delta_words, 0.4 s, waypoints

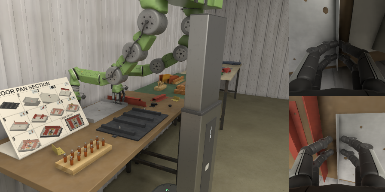R -176 481 1561, 10 98 19, -44 21 -87, 18, tips 18 -17 147, 18 17 147, -18 17 147, -18 -17 147. L -438 481 1271, -9 98 -18, -46 -20 -87, 0, tips 18 7 145, 18 -4 145, -18 -3 144, -18 7 146. Base. Camera 1352, 1 27 96, 100 -2 0

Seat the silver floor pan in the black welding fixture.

R right 0 tipaway 0 close 12t500506500i500494500m500495500r500505500 L left 1 up 2 tipaway 0t500471480i500538469m500537471r500458465 B500500500
